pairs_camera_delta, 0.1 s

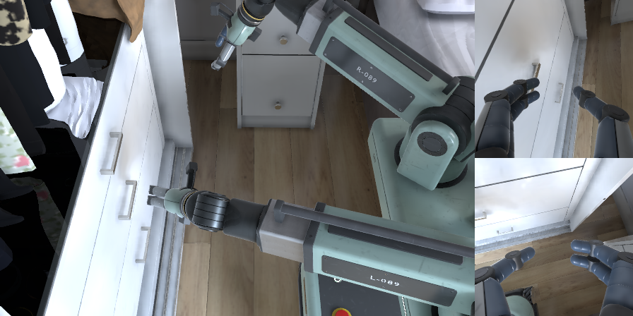R -48 -251 1164, -48 43 76, 21 -79 58, 51, tips 0 -37 136, 12 31 131, -12 31 131. L -152 87 1062, -44 -4 90, 88 17 44, 52, tips 0 39 146, 12 -30 147, -12 -30 147. Camera 1383, -1 -62 -78

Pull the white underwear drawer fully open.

R: position x=+0 y=+0 z=+0 rotation rx=+0.0 ry=+0.0 rz=+0.0 grip=-6 thumb thumb_x=+0 thumb_y=-1 thumb_z=+0 index index_x=+0 index_y=-1 index_z=+0 middle middle_x=+0 middle_y=-1 middle_z=+0 | L: position x=-21 y=-9 z=+22 rotation rx=-15.6 ry=-9.8 rz=-0.3 grip=-9 thumb thumb_x=+0 thumb_y=-3 thumb_z=-1 index index_x=+0 index_y=+4 index_z=-1 middle middle_x=+0 middle_y=+4 middle_z=-1
